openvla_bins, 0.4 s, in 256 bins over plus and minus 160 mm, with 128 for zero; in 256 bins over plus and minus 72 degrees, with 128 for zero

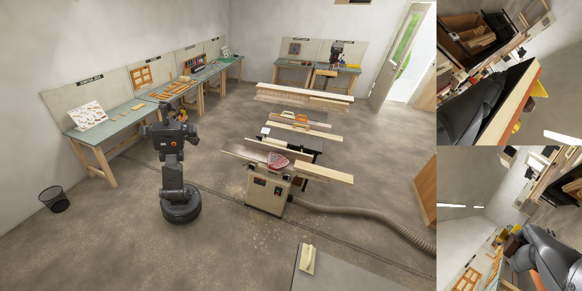R -542 -355 2385, -48 -64 60, 88 -35 33, 0, tips 17 48 116, 21 53 124, 5 35 119, -11 42 118, -28 54 108. L -465 -358 2494, 41 -84 -36, -80 -13 -59, 28, tips 49 -106 74, 27 -143 97, 4 -153 102, -18 -145 98, -40 -122 85. Base. Camera 2289, -1 -80 -59

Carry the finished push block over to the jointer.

128 128 128 128 128 128 0 128 128 128 128 128 128 128 128 128 128 128 128 128 128 128 128 128 128 128 128 128 73 128 128 128 128 128 128 128 128 128 128 128 128 128 128 128 125 120 128
